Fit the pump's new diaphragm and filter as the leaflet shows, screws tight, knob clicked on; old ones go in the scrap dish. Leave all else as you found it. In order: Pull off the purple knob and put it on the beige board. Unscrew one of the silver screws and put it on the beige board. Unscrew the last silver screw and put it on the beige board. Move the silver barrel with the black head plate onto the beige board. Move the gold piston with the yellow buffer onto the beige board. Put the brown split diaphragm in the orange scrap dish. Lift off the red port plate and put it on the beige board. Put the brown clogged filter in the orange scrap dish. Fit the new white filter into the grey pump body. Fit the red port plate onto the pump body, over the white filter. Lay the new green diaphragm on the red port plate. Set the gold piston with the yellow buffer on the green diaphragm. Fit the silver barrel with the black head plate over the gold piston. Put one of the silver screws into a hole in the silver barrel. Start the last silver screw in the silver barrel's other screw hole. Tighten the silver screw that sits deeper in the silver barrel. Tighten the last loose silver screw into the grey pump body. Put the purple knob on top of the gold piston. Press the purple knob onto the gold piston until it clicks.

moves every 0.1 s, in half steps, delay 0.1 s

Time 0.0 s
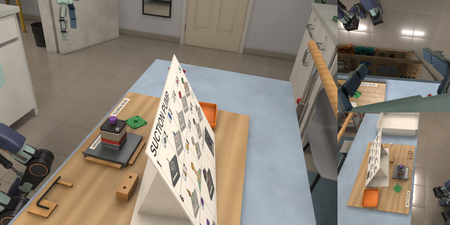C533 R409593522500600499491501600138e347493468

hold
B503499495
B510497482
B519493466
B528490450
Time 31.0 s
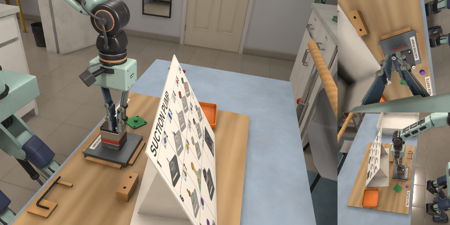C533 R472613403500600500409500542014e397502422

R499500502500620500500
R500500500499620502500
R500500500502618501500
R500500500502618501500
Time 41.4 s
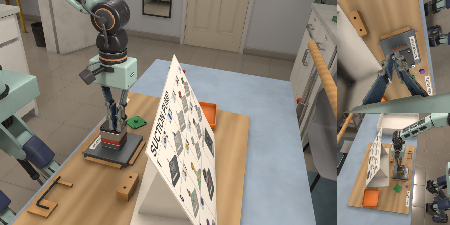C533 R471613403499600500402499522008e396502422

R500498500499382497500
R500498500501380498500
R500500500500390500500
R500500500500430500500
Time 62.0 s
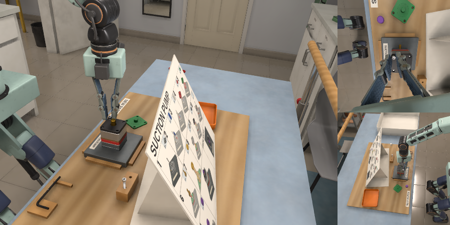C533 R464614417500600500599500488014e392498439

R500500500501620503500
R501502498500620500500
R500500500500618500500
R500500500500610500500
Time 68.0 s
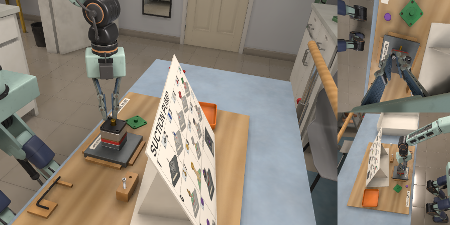C533 R464613417500600500599500510014e392498438

R500502500500620500500
R500500500500620500500
R500500500502620501500
R500500500502618501500
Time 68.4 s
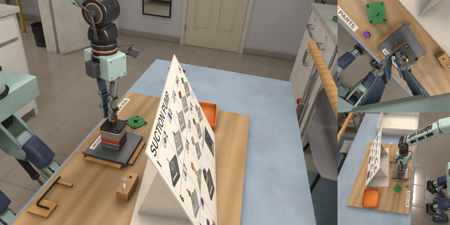C533 R464614417500600500570500429014e393498441

R500500500500612500500
R500500500499570502500
R500500500500524500500
R501500498500504500500
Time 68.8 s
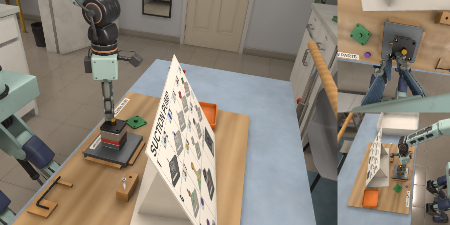C533 R464614417500600500512500401014e394498443

hold
R500500500500496500486
R500500500500482500500
R500500500500462500500
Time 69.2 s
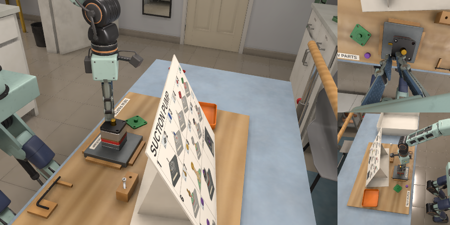C533 R464614417500600500515500401012e394498443

R501500498498428499500
R501500498498396499500
R501500498500384500500
R501500498500382500500
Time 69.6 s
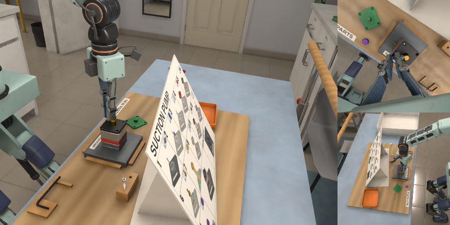C533 R464614417500600500569500427009e393498441

R501500498499380497500
R501500498499380497500
R501500498500380500500
R501500498498382499500
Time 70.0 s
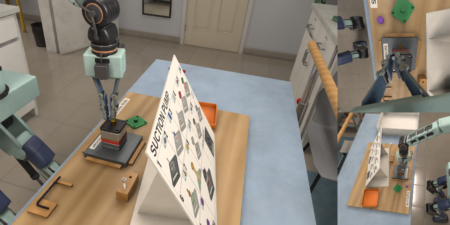C533 R464614417500600500600500509008e392498439

R501500498499382497500
R501500498498380499500
R501500498498380499500
R501500498500382500500
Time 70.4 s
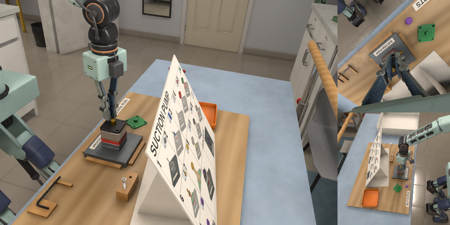C533 R464614417500600500555500583008e392498436

R501500498500380500500
R501500498498380499500
R500500500499380497500
R500500500501380498500
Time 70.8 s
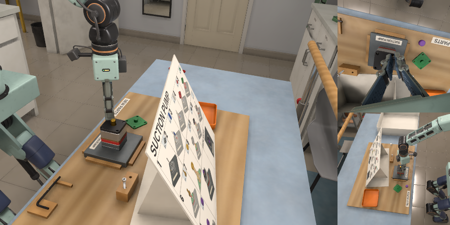C533 R464614417500600500469500595008e391498433

R501500498500382500500
R500500500498380499500
R500500500499380497500
R500500500499380497500
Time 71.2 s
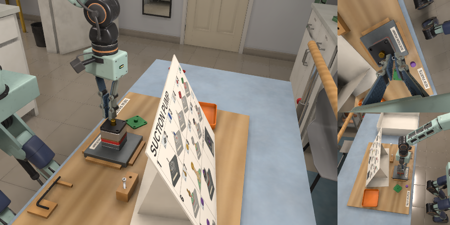C533 R464614417500600500406500535008e391498431

R500500500498380499500
R500500500498380499500
R500500500500382500500
R500500500500390500500
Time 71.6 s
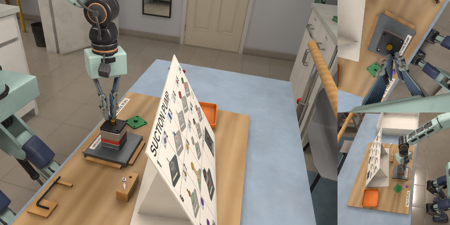C533 R464614417500600500414500448008e390498428

R500500500501430498500
hold
hold
R500500500498500499500
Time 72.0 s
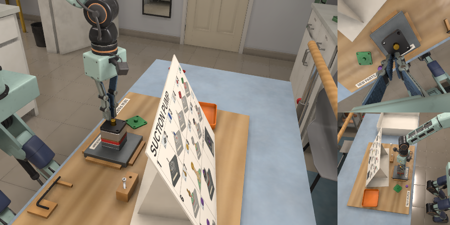C533 R464614417500600500443500418008e390498426

hold
R500500500500500500500
hold
R500500500500504500510
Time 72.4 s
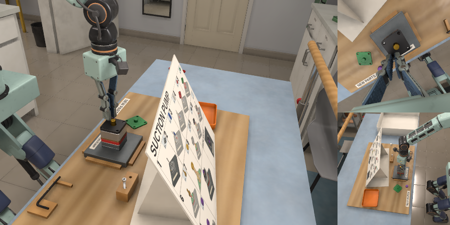C533 R464614417500600500443500418008e389498426

R500500500500518500506
R500500500500538500500
R500500500502572501500
R500500500502602501500
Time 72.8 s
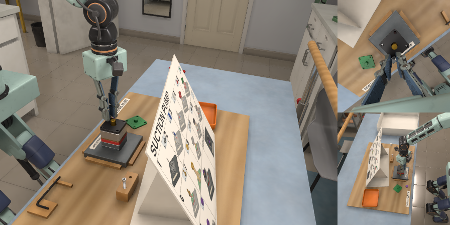C533 R464613417500600500427500432014e389498427

R501500498499616502500
R500500500499620502500
R500500500502620501500
R500500500502618501500
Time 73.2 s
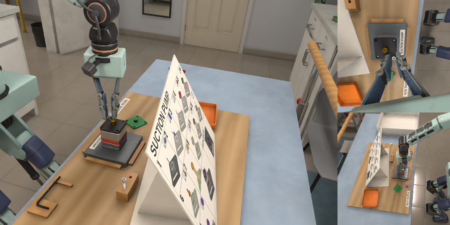C533 R464613417500600500401500512014e390498430

R500500500501620503500
R500500500499620502500
R500500500500620500500
R500500500500618500500
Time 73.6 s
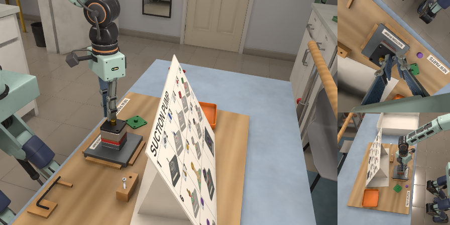C533 R464613417500600500458500591014e391498433

R500500500502618501500
R500500500502618501500
R500500500502618501500
R500500500499620502500
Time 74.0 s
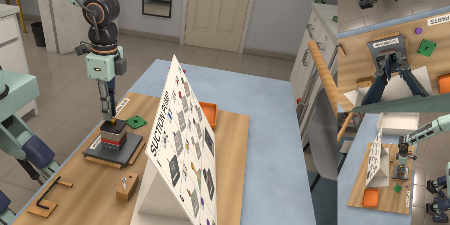C533 R464613417500600501534500594014e391498435

R500502500499620502500
R500502500500620500500
R500500500502620501500
R500498500502620501500
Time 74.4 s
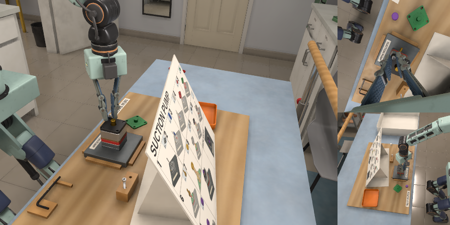C533 R464614417500600500595500532014e392498437

R500500500500618500500
R500500500500618500500
R500500500500618500500
R500500500502620501500
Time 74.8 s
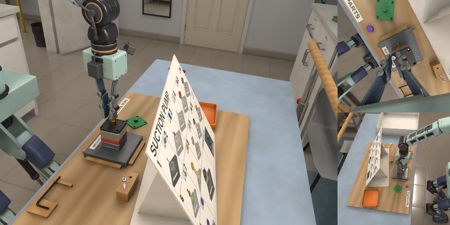C533 R464613417500600500584500446014e392498440

R500500500502620501500
R501500498499610502500
R500500500499570502500
hold
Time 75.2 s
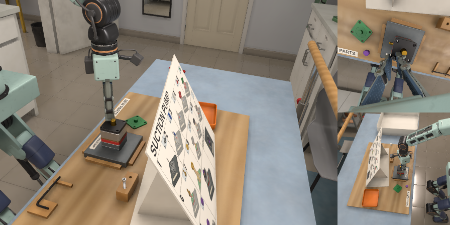C533 R464613417500600500517500401014e394498443

R500500500500504500500
hold
hold
R500500500500482500486
R500500500500460500500
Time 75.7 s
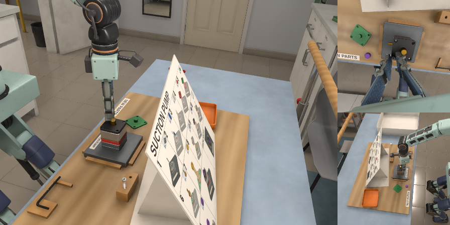C533 R464613417500600500512500401014e394498443

R500500500501426498500
R499500497499396497500
R499500497498382499500
R499500497498380499500
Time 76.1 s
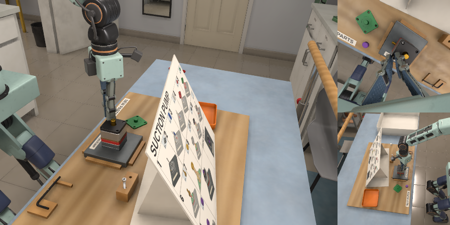C533 R464613417500600500560500420009e393498441

R501500498500380500500
R501500498498382499500
R501500498498382499500
R501500498498380499500
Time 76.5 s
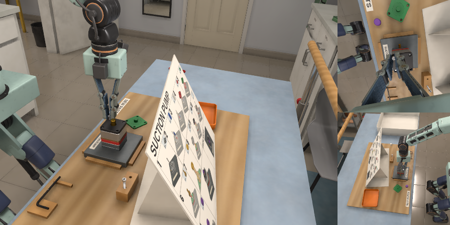C533 R464613417500600500600500497008e392498439

R501500498500380500500
R501500498501380498500
R501500498499380497500
R501500498499380497500
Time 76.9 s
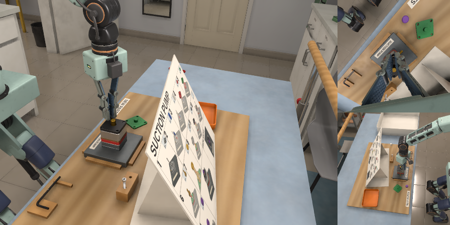C533 R464613417500600501565500576008e392498436

R501500498498382499500
R501500498498380499500
R501498498498380499500
R501498498500382500500
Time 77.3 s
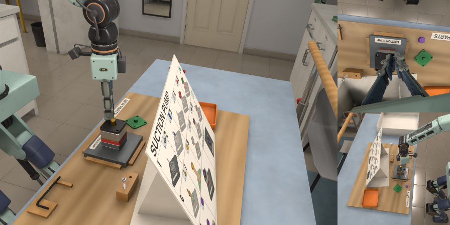C533 R464613417500600500480500598008e391498433

R501498498500382500500
R500496500499380497500
R500496500499380497500
R500498500500380500500
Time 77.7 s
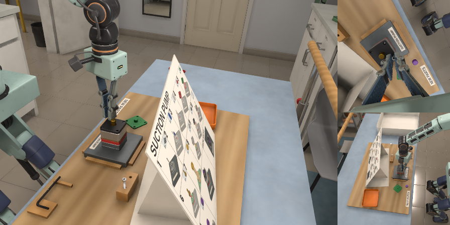C533 R464613417500600500411500545008e390498431

R500500500500380500500
R500498500498380499500
R499498502499382497500
R499498502500390500500
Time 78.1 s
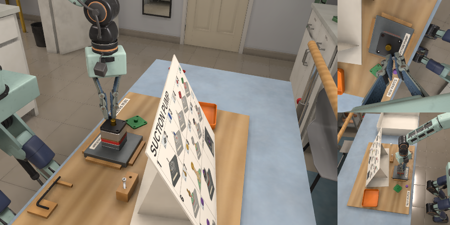C533 R464613417500600500409500458008e390498428

R500500500500432500500
R500500500500476500500
hold
hold
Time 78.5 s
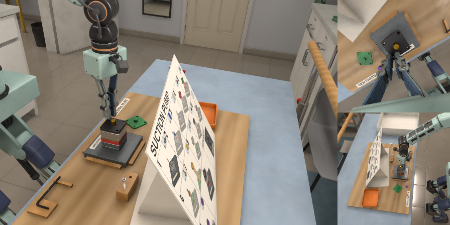C533 R464612417500600500443500418008e389498427

R500486500
R500472500
R500462500
R500456500
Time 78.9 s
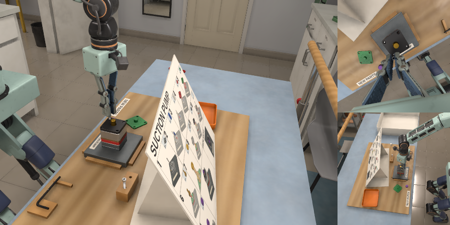C533 R464609417500600500443500418008e388497428

R501452498
R502454497500504500500
R509458480500524500500
R517466461500550500500
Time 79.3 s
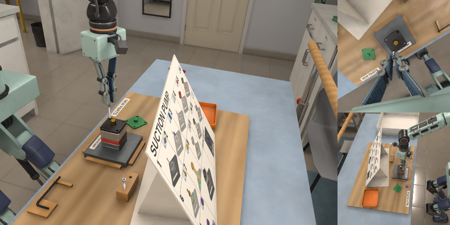C533 R464599417500600500442500419008e384496430

R527482443502576501500
R533496431502594501500
R535510425500600500500
R534522424500594500500
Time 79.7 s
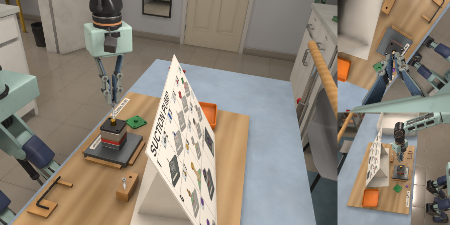C533 R470595405500600500408500460008e389498426

R535540422500566500500
R536554420498536499500
R535558422498514499500
R531552427498504499500
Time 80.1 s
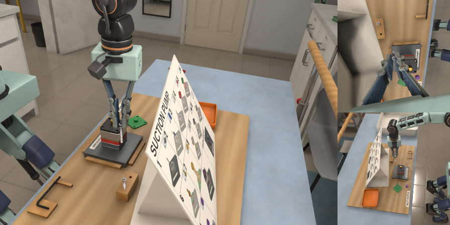C533 R477603388499600501400499509008e400505418

R525542442
R517528461
R509514480
hold
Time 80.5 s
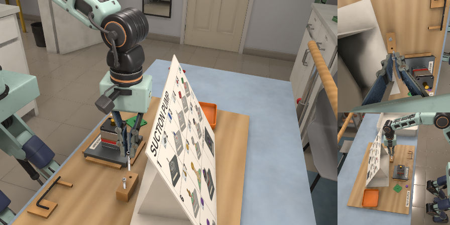C533 R483612375499600500401499511008e408513409

hold
hold
hold
hold
R499508502
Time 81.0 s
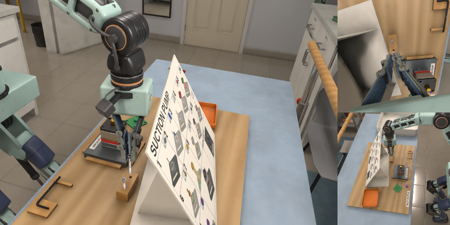C533 R483613375500600500401500511008e408513409

R499516502
R500522500
R502524501
R500530500
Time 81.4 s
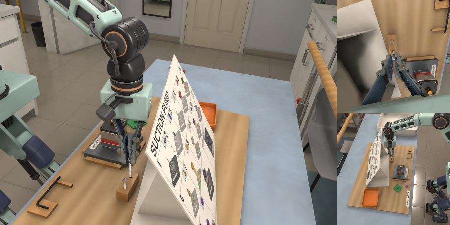C533 R483616375500600500401500511008e409514409

R500530500
R500528500
R500522500
R500512500
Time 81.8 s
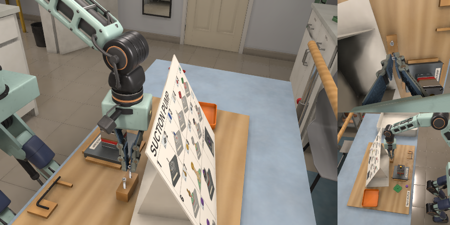C533 R483622375500600500401500511008e410515408

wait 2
R500500500500500500540
R500500500500500500540
R500500500500500500540
R500500500500500500540
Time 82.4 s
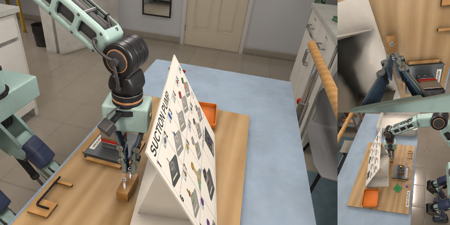C533 R483623375500600500401500511008e411516407

R500500500500500500540
R500502500500500500540
R500500500500500500540
R500500500500500500533
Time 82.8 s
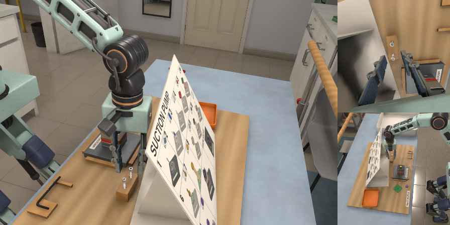C533 R483623375500600500401500511049e411516407

hold
hold
hold
hold
